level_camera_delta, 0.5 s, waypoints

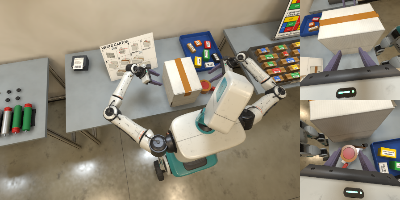R 465 1098 708, -51 86 -5, 7 10 99, 70. L 76 1064 658, 68 71 15, 21 0 -98, 70. Base. Camera 1264, 1 91 42, 100 -1 0

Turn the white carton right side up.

R415504509509469529500 L532541503501501499500 B500500500
